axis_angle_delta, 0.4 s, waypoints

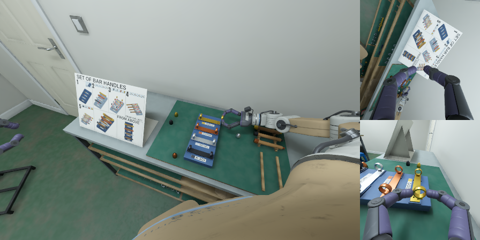R 420 -447 882, 69 67 -29, 71 -70 9, 24, tips 0 -21 130, 0 19 131. L 462 271 1131, 55 -51 -67, 77 0 64, 14, tips 0 16 146, 0 -15 147. Base. Head -26 49. Camera 88 -35 1412, 59 -29 -75, -44 -90 0

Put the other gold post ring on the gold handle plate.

right position: 0.7 1.6 -1.1; rotation: 0.96 0.18 -0.21 6.5; gripper: 0.9; thumb: 0.0 0.2 -0.1; index: 0.0 -0.5 -0.2
left position: 0.0 0.1 0.0; rotation: 0.99 0.07 -0.12 0.5; gripper: 1.4; thumb: 0.0 0.0 0.0; index: 0.0 0.0 0.0
base: 0.0 0.0 0.0
